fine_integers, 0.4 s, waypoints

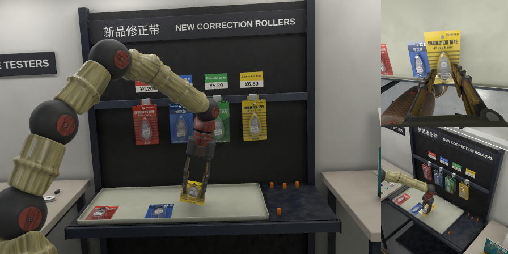R 564 -334 90, -2 21 -98, 9 -97 -21, 46. Base. Camera -862 -551 566, 97 15 -18, 14 -99 -5
56422,-33381,9000,-29275,-1336,156,4566,0,0,0

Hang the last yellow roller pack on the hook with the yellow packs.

60666,-41866,14000,-25694,-2136,-7440,4299,-6,20,4
